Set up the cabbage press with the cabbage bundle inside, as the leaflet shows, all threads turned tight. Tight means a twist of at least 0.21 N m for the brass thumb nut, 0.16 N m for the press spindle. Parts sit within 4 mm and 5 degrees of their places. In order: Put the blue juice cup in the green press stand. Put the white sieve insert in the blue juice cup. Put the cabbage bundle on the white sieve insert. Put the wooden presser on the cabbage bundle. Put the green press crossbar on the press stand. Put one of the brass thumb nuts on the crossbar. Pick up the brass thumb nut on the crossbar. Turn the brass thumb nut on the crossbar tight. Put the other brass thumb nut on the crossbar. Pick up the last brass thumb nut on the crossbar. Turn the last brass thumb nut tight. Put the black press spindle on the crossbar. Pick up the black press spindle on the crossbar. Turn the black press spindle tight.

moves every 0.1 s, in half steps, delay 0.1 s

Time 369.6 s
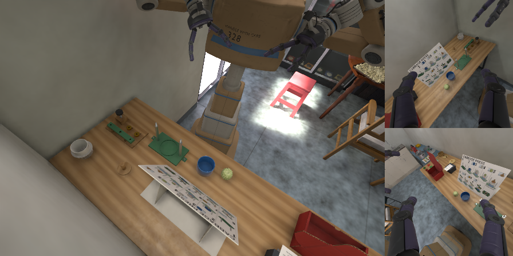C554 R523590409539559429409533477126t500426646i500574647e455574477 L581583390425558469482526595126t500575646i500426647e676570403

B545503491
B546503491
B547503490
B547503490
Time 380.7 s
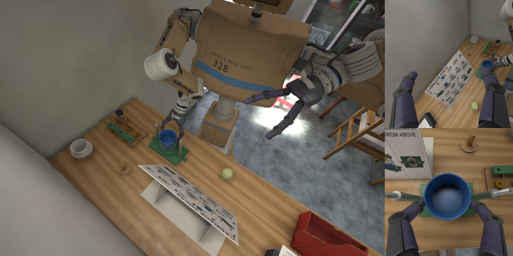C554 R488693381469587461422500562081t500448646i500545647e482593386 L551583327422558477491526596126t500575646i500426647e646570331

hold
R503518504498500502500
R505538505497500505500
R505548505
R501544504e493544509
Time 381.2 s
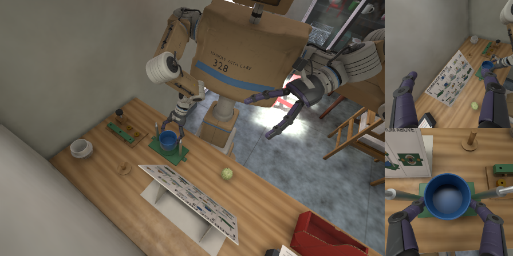C554 R488697381468586460422500562081t500448646i500545647e484597386 L551583327422558477491526596126t500575646i500426647e646570331

R498534502498500500500e482538511
R499524504e480532512
R501510504
R501502504
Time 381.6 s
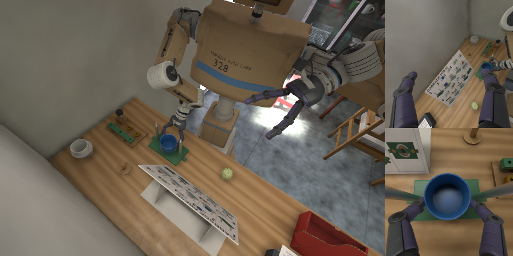C554 R488705381467585460422499563081t500448646i500545647e482606388 L551583327422558477491526596126t500575646i500426647e646570331

hold
hold
Rt500509500i500487499
Rt500503500i500496500
Rt500499500i500501500
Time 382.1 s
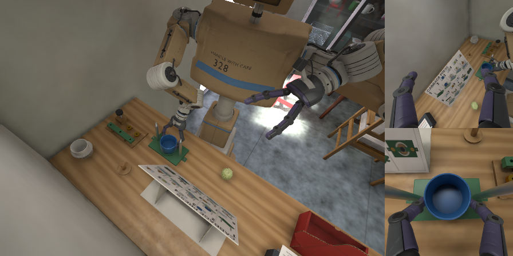C554 R488706381467585459422500562082t500447646i500546647e482607389 L551583327422558477491526596126t500575646i500426647e646570331

Rt500497500i500503500
Rt500495500i500505500
Rt500492500i500512500
Rt500497500i500509500
hold
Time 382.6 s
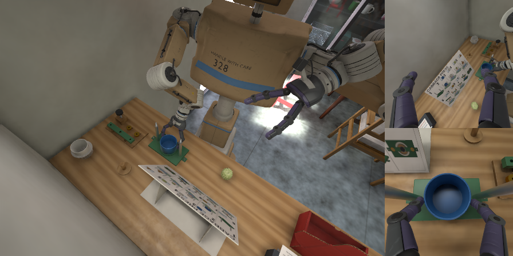C554 R488706381467585459422500562097t500440646i500554647e482607389 L551583327422558477491526596126t500575646i500426647e646570331

Rt500502500
hold
Rt500501500
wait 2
R499468504
R497438507502502498500
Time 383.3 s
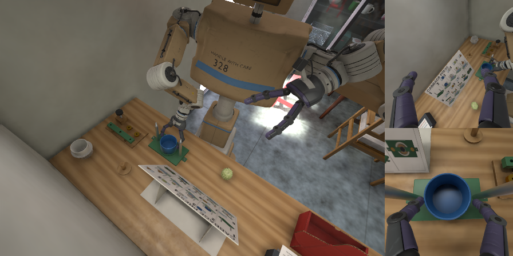C554 R488705381467585459422500563098t500442646i500557647e482607389 L551583327422558477491526596126t500575646i500426647e646570331

R494420523509506494500e488416488
R483416541517510491500e473394496
R456418542523512490500e418390522
R430424528525514490500e360402560
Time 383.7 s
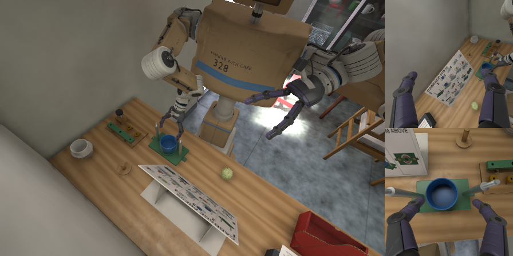C554 R486690386470590467425498566098t500442646i500557647e480592387 L551583327422558477491526596126t500575646i500426647e646570331

R412436509520512488500
R402446496517508491500e356442609
R398454487511508494500e383472611
R399460480508508497500e408492603
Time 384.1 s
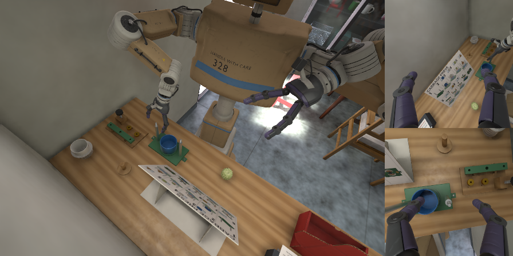C554 R468678387474595482430494571098t500442646i500557647e451575403 L550583327422558477491526596126t500575646i500426647e646570331

R395466477504506499500
R394472475500504502500
R394478473497504505500
R396482473495504507500e472516549
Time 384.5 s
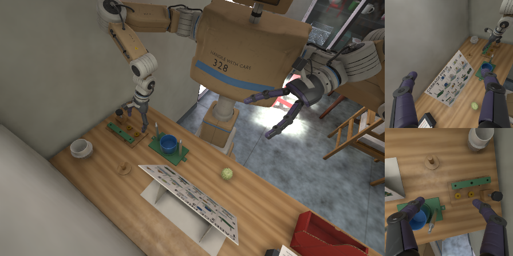C554 R446671382474595485433493574098t500442646i500557647e436573422 L550583327422558477491526596126t500575646i500426647e646570331

R394484471493504507500e475522545
R392486474491502508500e478528540
R396490475489502508500
R394494475489502508500
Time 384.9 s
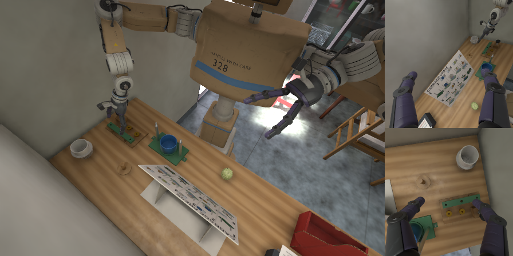C554 R424669376470594482435493576098t500442646i500557647e431577432 L550583327422558477491526596126t500575646i500426647e646570331

R394498475488502510500
R396504475486502511500
R397512477484502511500
R397520479484502511500e496542499
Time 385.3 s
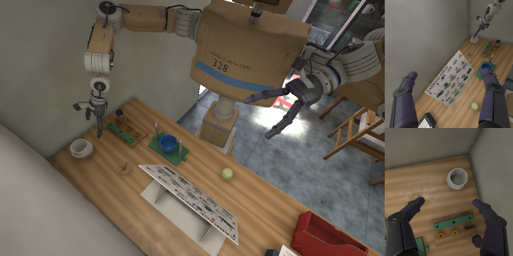C554 R401670370464590475437496577098t500442646i500557647e429580436 L550583327422558477491526596126t500575646i500426647e646570331

R402534484486502513500
R415548488486502511500
R444560491489502508500
R473566494493502505500
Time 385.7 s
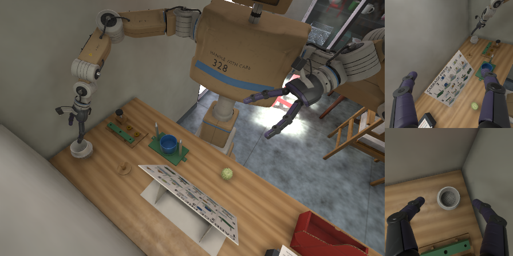C554 R381678367458585468438499579098t500442646i500557647e429589435 L550583327422558477491526596126t500575646i500426647e646570331

R493558497
R504542499
R508522501
hold
